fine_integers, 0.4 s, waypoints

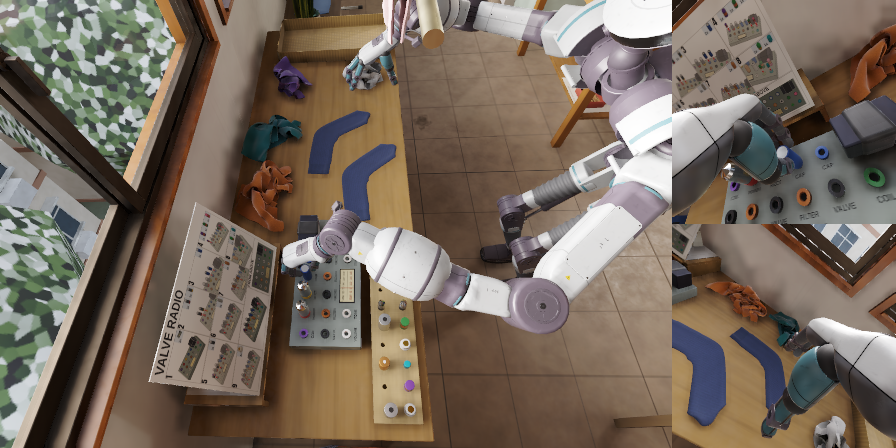R 708 -295 1052, 0 0 -100, 100 0 0, 119, tips 21 -14 152, 30 130 154, 6 130 155. L 959 307 911, 0 0 -100, -100 -6 0, 17, tips 21 -38 152, 34 -74 154, 9 -76 154. Base. Camera 817 735 1867, 4 -51 -86, -100 4 -7
70772,-29480,105151,22211,22217,-7,11900,2126,-1354,15192,2996,12956,15362,572,13024,15452,95893,30661,91126,-22907,21484,-91,1674,2105,-3813,15248,3449,-7415,15437,853,-7639,15409,0,0,0

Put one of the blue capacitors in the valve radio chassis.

70801,-29477,105163,22212,22222,-12,11900,2124,-1353,15192,2996,12954,15362,572,13023,15453,95918,30686,91108,-22917,21488,-62,2077,2117,-3571,15276,3441,-7584,15446,877,-7825,15438,-4,13,0
